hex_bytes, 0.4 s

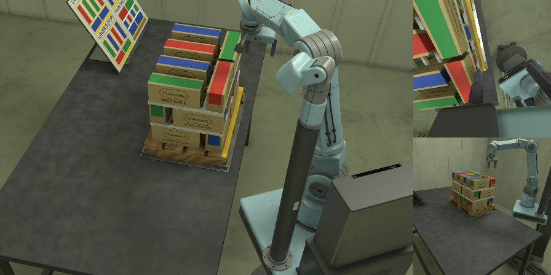R 164 950 1356, 4 98 17, 98 0 -21, 72. Base. Camera 2072, 2 71 70, 100 -3 0

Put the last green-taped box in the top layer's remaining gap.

7DB81781D800800800003800800800
